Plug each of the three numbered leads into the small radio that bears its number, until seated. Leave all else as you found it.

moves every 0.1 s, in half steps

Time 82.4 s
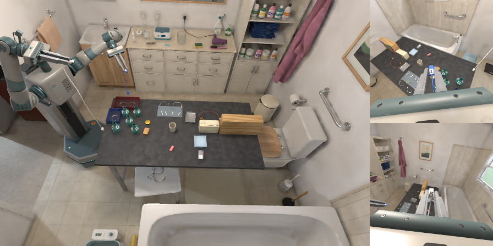C553 R357674478594534506507500400017e273731457 L397766575546567442422500438017e355762688

B474568438
B474569437
B474569436
B473570436
B473571436
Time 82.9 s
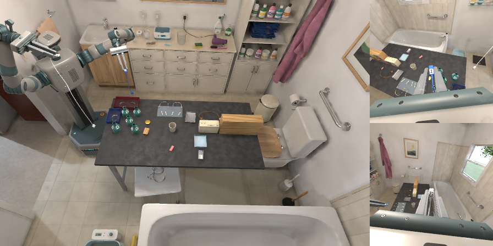C553 R333674492592535482480500402017e248731490 L396766575530567432408500460017e383762695

B473571435
B474571435
B474570436
B474569436
B474568437
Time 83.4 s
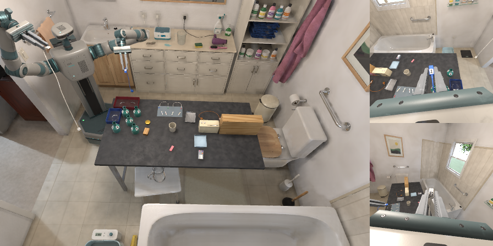C553 R316674508586534462459500409017e232731528 L396766576514567427402500481017e412762694

B474568438
B474566440
B475564441
B476562443
B477560445
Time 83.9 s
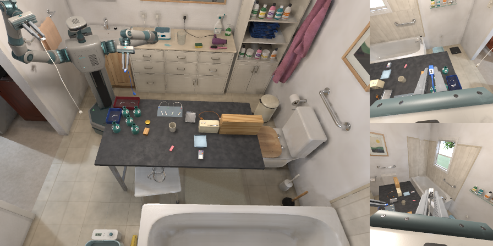C553 R302674531574534442438500421017e225731567 L396766576495567425400500506017e438762688

B478557447
B479555449
L496498501 B479552452
B480549455
B482545458
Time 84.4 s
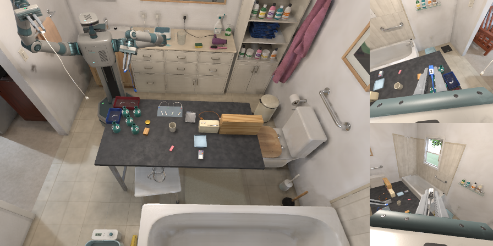C553 R295674549562534429425500434017e226731599 L396766576482567428403500524017e459762678

B483542461
B484538465
B486535468
B487531471
B489527475
